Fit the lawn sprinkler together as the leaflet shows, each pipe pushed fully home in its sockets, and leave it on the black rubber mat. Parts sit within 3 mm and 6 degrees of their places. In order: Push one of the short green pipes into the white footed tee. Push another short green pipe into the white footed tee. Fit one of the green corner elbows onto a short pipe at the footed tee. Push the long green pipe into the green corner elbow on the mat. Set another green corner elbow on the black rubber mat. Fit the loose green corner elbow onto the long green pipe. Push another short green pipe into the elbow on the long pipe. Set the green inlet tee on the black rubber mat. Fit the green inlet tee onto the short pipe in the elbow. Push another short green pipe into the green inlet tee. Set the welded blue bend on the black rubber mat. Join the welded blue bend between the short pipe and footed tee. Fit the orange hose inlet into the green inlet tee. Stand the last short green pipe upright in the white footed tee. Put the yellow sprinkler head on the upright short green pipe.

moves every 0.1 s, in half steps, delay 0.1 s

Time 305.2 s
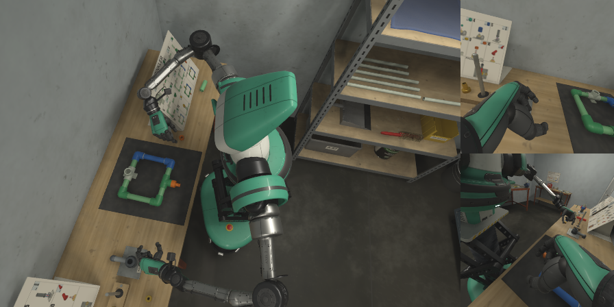C565 R456785403548587491505487401030t515516624i515577626m506544574r490540566l478539559e484735488 L439807286480564574598508520030t515484624i515422625m507457574r490460566l479461559e547743242

R498486550502566498500
R498488552502566498500e625540523
R498488554502566498500e625540511
R498488554502564498500e620538499
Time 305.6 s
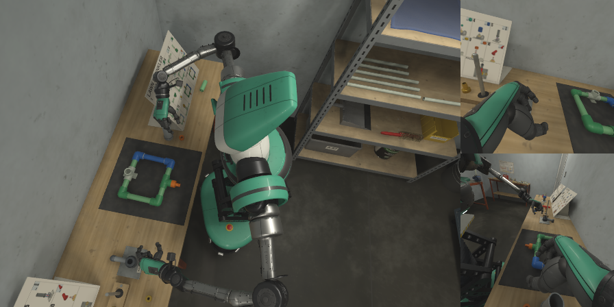C565 R455782413540587471458489410030t515516624i515577626m506544574r490540566l478539559e510742496 L439807286480564574598508520030t515484624i515422625m507457574r490460566l479461559e547743242

R498488558502564498500e618528490
R498490560500560498500e611520482
R500490558500554496500e593516476
R498490556500544496500
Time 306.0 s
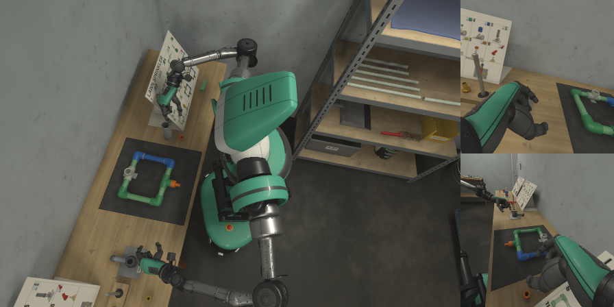C565 R454779425524586456422490438030t515516624i515577626m506544574r490540566l478539559e535748495 L439807286479564574598508520030t515484624i515422625m507457574r490460566l479461559e547743242

R496490554500532498500
R496492546500518500500
R497492536502508500500
R497494524
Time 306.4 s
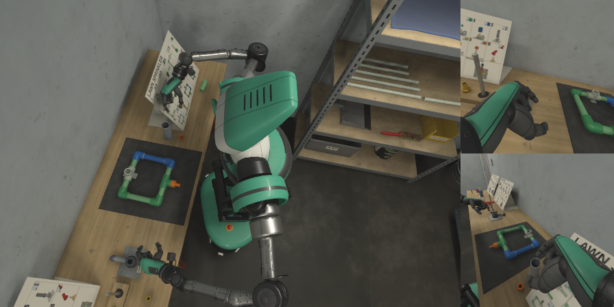C565 R453777435516586452411491455030t515516624i515577626m506544574r490540566l478539559e547750491 L439807286479564574598508520030t515484624i515422625m507457574r490460566l479461559e547743242

hold
R500500502
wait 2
B499497499
B497491497
